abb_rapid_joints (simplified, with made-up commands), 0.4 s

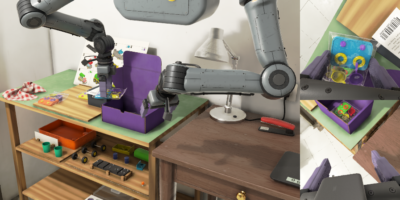R joints -17 28 -111 116 73 -27 -19, -20 30 165, 43 48 -76, 74 -67 0, 94. L joints -51 50 11 128 -66 -47 26, 143 368 133, 0 0 -100, 94 35 0, 87. Torso joints 592. Base. Camera -1147 -568 718, 81 45 -37, 48 -88 0
T_ROB_R: MoveAbsJ [-17.5,28.1,-110.9,115.8,73.3,-27.4,-18.7], v10, fine, tool0;
T_ROB_R: g_MoveTo 94.0;
T_ROB_L: MoveAbsJ [-50.6,50.3,10.8,128.0,-66.0,-47.0,26.0], v10, fine, tool0;
T_ROB_L: g_MoveTo 86.6;
Set_torso [591.9];
Set_base [0.0,0.0,0.0];

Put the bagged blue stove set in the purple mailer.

T_ROB_R: MoveAbsJ [-17.4,28.2,-110.9,115.8,73.2,-27.4,-18.5], v10, fine, tool0;
T_ROB_L: MoveAbsJ [-24.3,52.8,-19.3,129.4,-76.2,-55.1,30.5], v400, fine, tool0;
T_ROB_L: g_MoveTo 82.7;
Set_base [-0.2,0.0,0.0];
